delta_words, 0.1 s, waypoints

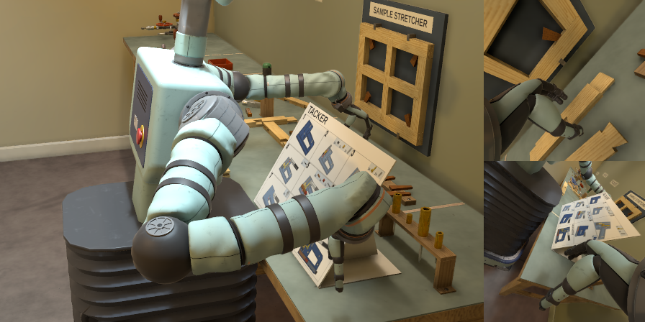R 163 554 872, -1 100 0, 6 0 100, 81, tips 13 -10 103, 18 89 104, 3 90 105. L 360 626 1751, -1 100 2, -96 0 -27, 54, tips 12 -6 105, 18 -73 105, 3 -73 106. Base. Camera 693, 0 37 93, 100 0 0

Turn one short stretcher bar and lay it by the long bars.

R left 4 up 2 away 1 tipaway 0t500500500i500500500 L left 3 up 2 away 1 tipnear 1 open 1t500500500i500501500m500500500 B500501500
